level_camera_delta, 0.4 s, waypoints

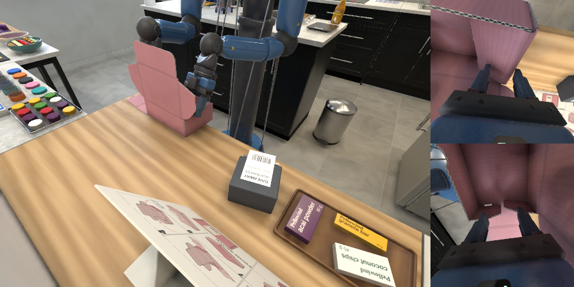R -221 408 761, 0 100 -1, -58 0 -81, 62. L -75 410 618, -30 88 -37, 78 0 -63, 50. Base. Camera 1293, 1 68 74, 100 -2 0

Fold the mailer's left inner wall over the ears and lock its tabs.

R499509502501500500501 L499502500500500499495 B500500500
